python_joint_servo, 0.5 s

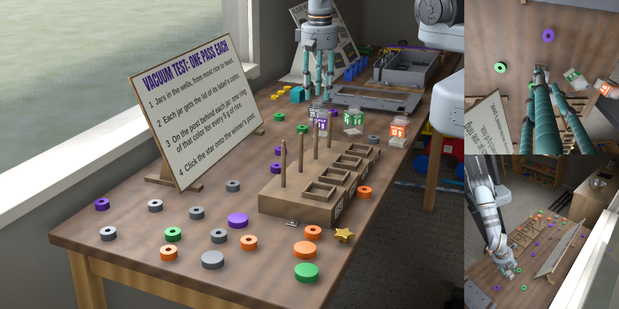R joints 7 10 49 92 -11 45 -1, 610 -141 99, 0 1 -100, -47 -88 0, 45. Torso joints 775. Base. Camera -234 1090 590, 63 -65 -42, -73 -68 -4
arm.servo_j([0.127, 0.175, 0.857, 1.608, -0.198, 0.790, -0.024])
arm.gripper.move(0.045)
torso.move(0.775)
base.move(0.000, 0.000, 0.000)

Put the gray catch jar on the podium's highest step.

arm.servo_j([0.123, 0.183, 0.896, 1.624, -0.172, 0.715, -0.013])
